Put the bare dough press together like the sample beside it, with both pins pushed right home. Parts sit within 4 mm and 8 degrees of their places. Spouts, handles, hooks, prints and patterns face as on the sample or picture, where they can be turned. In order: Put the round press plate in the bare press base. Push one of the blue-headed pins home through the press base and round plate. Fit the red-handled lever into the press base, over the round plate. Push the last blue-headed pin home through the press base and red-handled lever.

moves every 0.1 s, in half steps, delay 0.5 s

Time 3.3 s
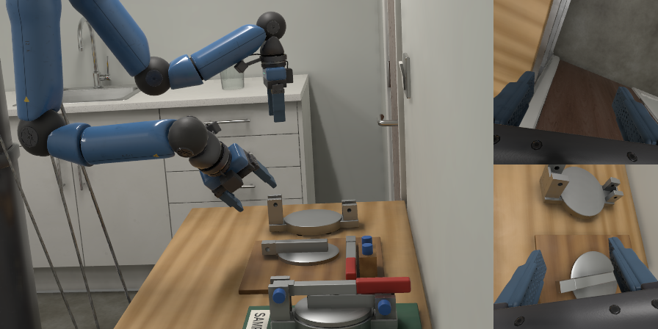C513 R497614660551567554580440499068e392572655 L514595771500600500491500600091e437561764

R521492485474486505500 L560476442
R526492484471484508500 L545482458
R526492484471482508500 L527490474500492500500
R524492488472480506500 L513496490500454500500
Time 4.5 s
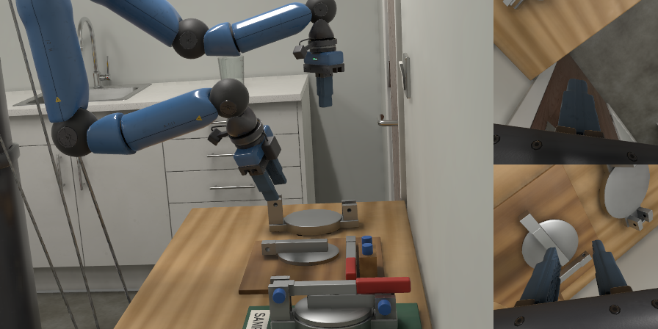C513 R507611653532590530536459584040e410573650 L542585745500600500433500574000e463539752

R523488485474484505500 L526508474485472490500
R518490488480488503500 L526508474483472489500
R510494491486492503500 L526506474483472489500
R504496495 L525506475485472490500
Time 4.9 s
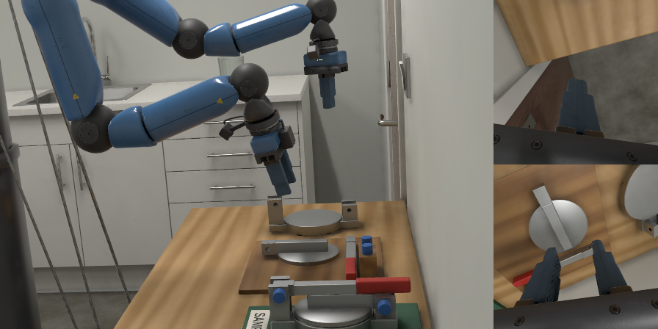C513 R513609650525596513523481595040e420571649 L544586742504600495415506553000e463539752

L524506477485472490500
L524508477482472491500
L526508478482472491500
L527506476483472489500
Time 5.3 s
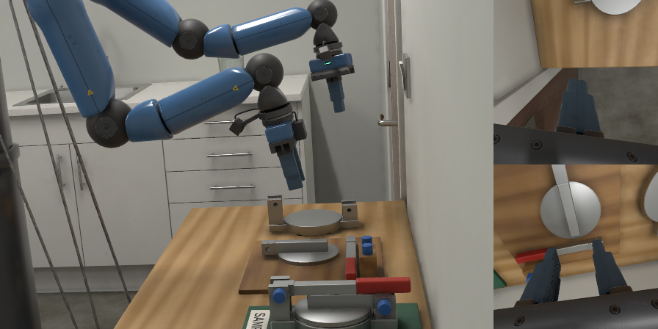C513 R518607647521598499513499599040e427570650 L550588737514598485407518532000e463539752

L527506476483472489500
L527506476482472491500
L529506477482472491500
L529506477482474491500
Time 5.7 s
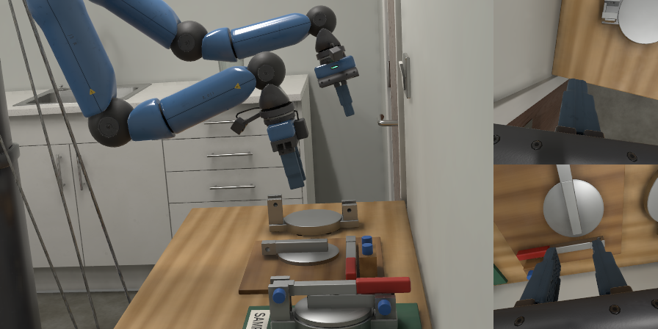C513 R518607647521598497512500599040e428569650 L556590731525594477404527509000e462540752

L526506478484476491500
L520504482488482493500
L513502488491488494500
hold
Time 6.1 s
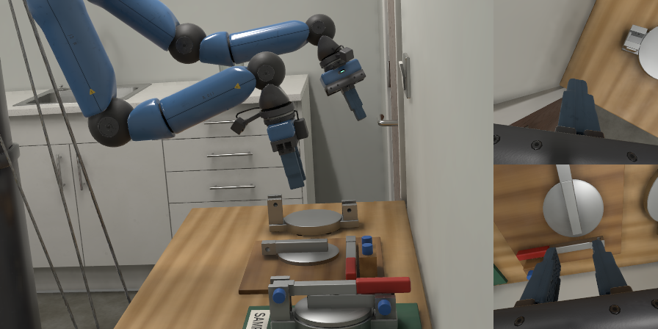C513 R518607647521598497512500599040e428569650 L562591726537588471407534484000e461542751

L501500498
hold
hold
L499500502
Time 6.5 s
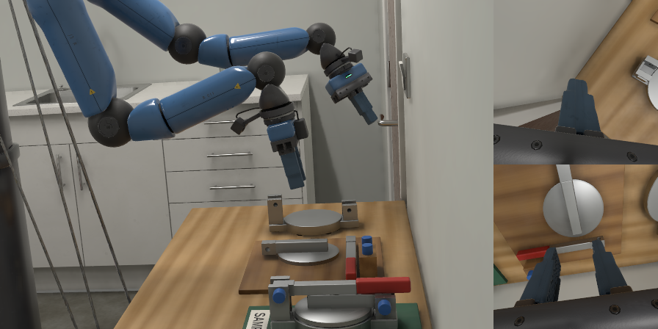C513 R518607647521598498512500599040e428569650 L567593722547583469413536466000e460542750

R500508500e500510500 L499508502e497512501
R500524500e500524500 L500524500e498526499
R500538500e500538500 L500540500e498538499
R500548500e498542499 L500548500e500542500
R500552500e497542501 L500550500e500542500
R500546500e498540499 L500544500e500542500
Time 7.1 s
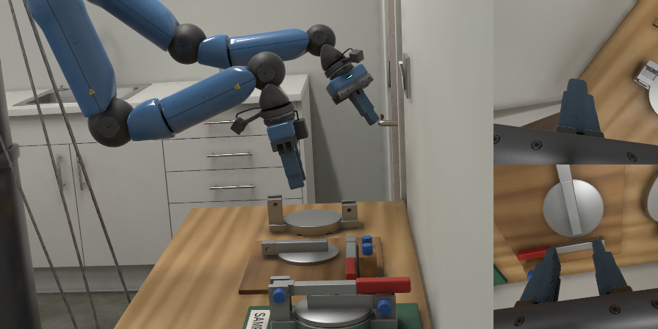C513 R518607647521598498512500599040e428569650 L568593721548582469414536464000e460542750

R498538499e500540500 L500538500e500542500
R498536499e500542500 L498538499e498542499
R499530502e502540501 L498532499e498544499
R499516502e504528501 L500516500e498532499
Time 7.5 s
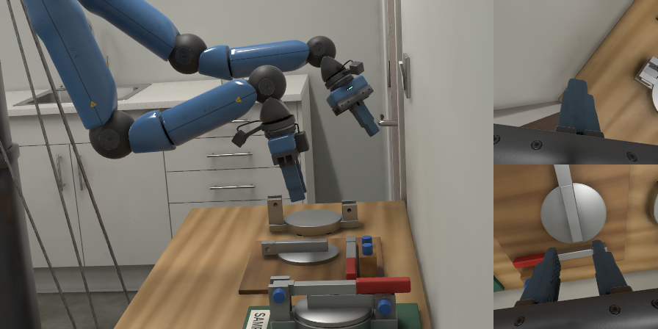C513 R518615647521598498512500599040e428576650 L568601721548582469414536464000e460549750

Le500510500
hold
hold
hold
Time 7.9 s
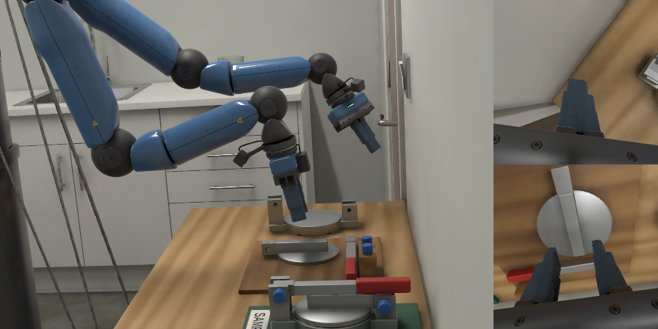C513 R518625647521598498512500599040e428586650 L568611721548582469414536464000e460558750

R501516498
R503534497
R503548497500502500500
R503554497
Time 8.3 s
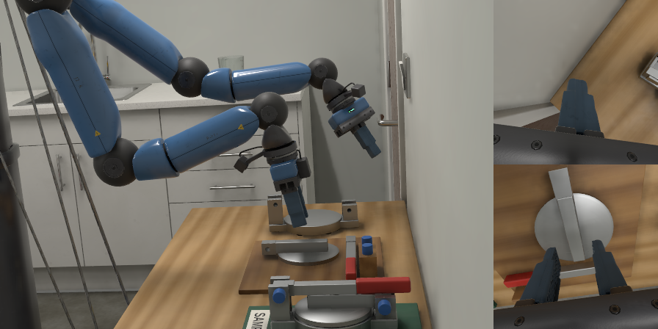C513 R518626647521598497512500599040e428589650 L568613721548582469414536464000e460562750

R503546499
R502530501
R500514500
hold
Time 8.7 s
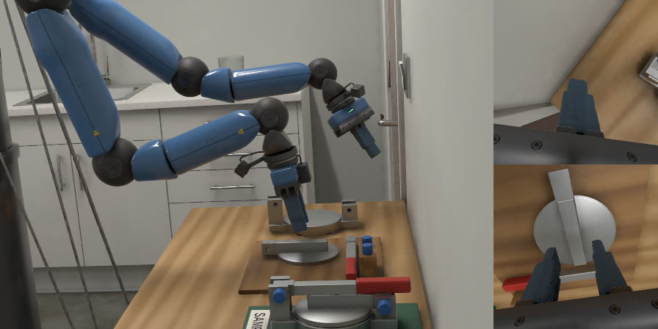C513 R518630647521598498512500599040e428589650 L568613721548582469414536464000e460562750

hold
hold
R500500500500500500460
hold
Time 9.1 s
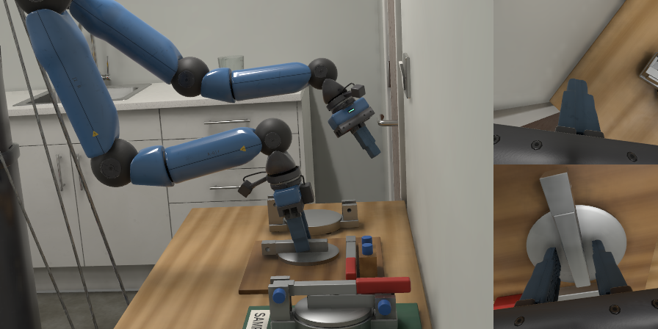C513 R519640646521598497513500599040e427590650 L568613721548582469414536464000e460562750

hold
hold
hold
hold
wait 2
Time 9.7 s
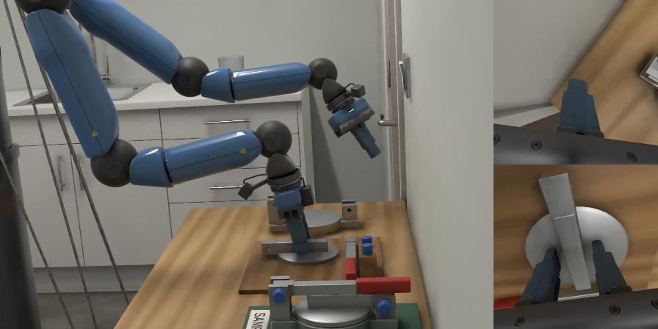C513 R519641646521598497513500599036e427590650 L568613721548582469414536464000e460562750

R500482500
R499464502500496500500
R504454506499484497500
R504452510499474497500
R506460513499468497500
R507474516499464497500
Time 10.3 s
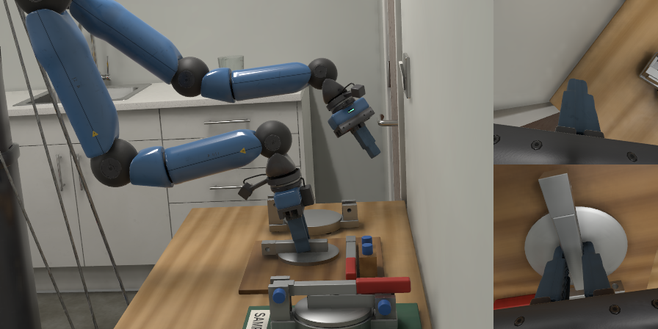C513 R519640646521598497513500599020e427590650 L568613721548582469414536464000e460562750

R507482516501462498500
R509480516501462498500
R508480518499464497500
R505482521499464497500
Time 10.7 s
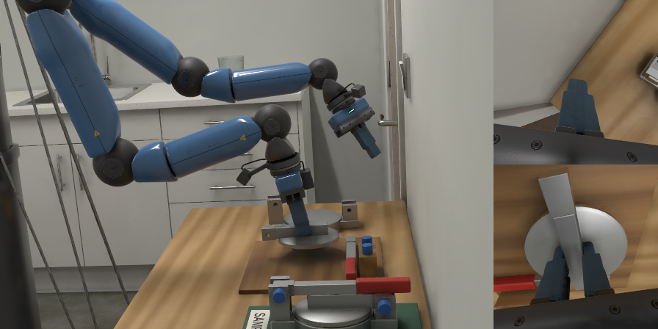C513 R520631648522598500499501600020e428589650 L568613721548582469414536464000e460562750

R504484523499464497500
R506484522499464497500
R506484524498462499500
R506482524498462499500
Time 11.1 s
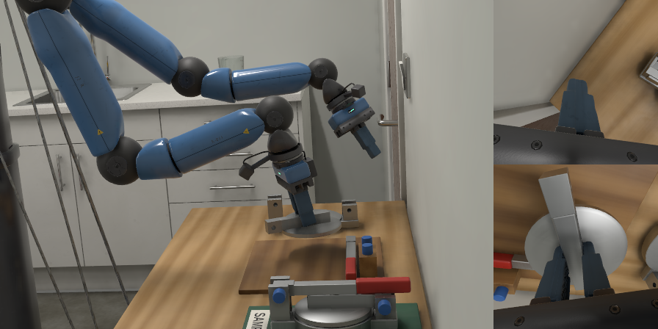C513 R522628651522597506470501595020e430589650 L568613721548582469414536464000e460562750

R506484524499464497500
R505486526499464497500
R505486526498464499500
R504486527498464499500
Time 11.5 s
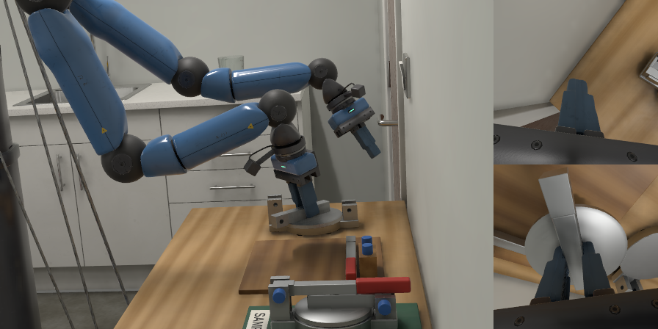C513 R523625656521597511445502583020e432588651 L568613721548582469414536464000e460562750

R504486527498464499500
R504488527498462499500
R504488527498462499500
R504488527498464499500
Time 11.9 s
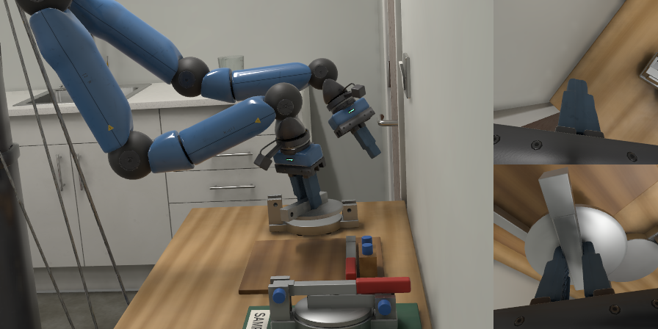C513 R524622662518597516423504564020e436587651 L568613721548582469414536464000e460562750

R503490529498464499500
R503490529498464499500
R504490527498464499500
R502490527498464499500
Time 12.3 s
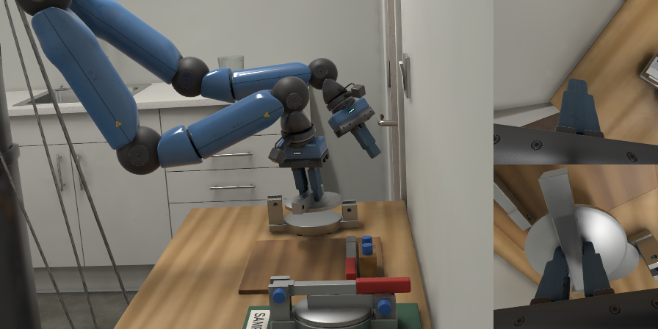C513 R526620668514597519408505540020e440585653 L568613721548582469414536464000e460562750

R502490527498464499500
R502492527498464499500
R504494527498462499500
R502494527497462501500
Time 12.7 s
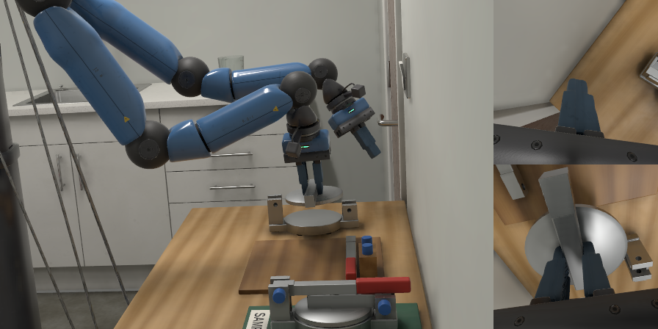C513 R527619674508598520401506513020e444583655 L568613721548582469414536464000e460562750

R502494527497464501500
R500494526498464499500
R501494524498464499500
R501496524499464502500
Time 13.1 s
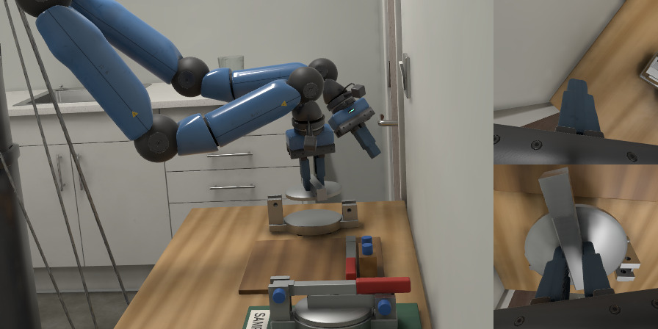C513 R528618680503598520401506484020e449580657 L568613721548582469414536464000e460562750

R502496522499464502500
R500496522497464501500
R500498522497464501500
R501500520499462502500
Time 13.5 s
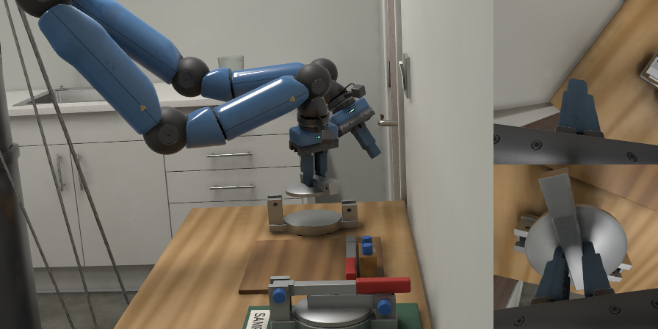C513 R528617686497598518410505457020e453577660 L568613721548582469414536464000e460562750

R502500518499462502500
R500500517499464502500
R500500515500464500500
R499500513500464500500
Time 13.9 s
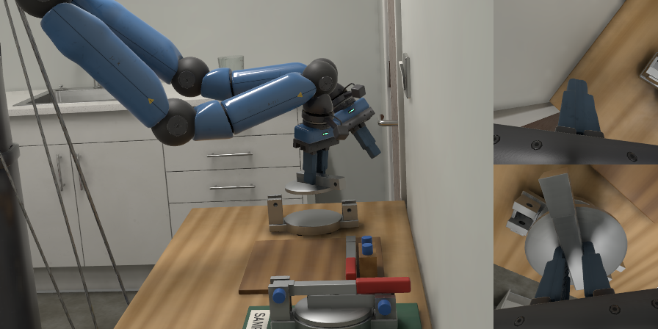C513 R529617691490598515426503433020e457574664 L568613721548582469414536464000e460562750

R497502512499464502500
R498502510499464504500
R499504508499464502500
R500506506499464502500
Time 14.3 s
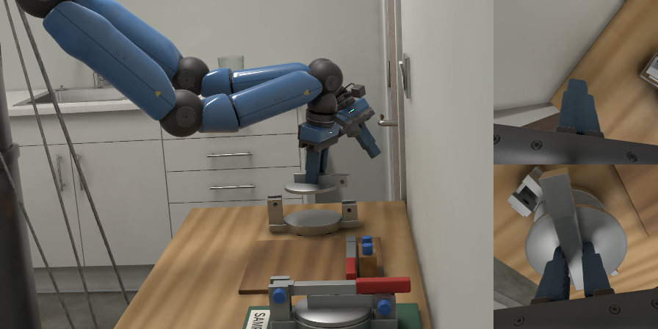C513 R529618695485598511448501415020e461570667 L568613721548582469414536464000e460562750

R496520505499468502500
R497530503501476503500
R497534501502488501500
R500530500
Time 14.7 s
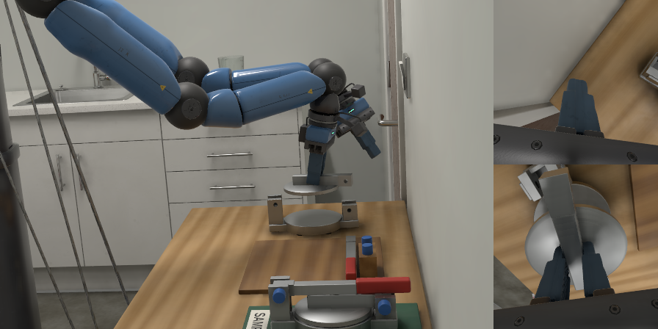C513 R529620697481598505474500404020e463567670 L568613721548582469414536464000e460562750

R498518499500500500500
hold
hold
hold
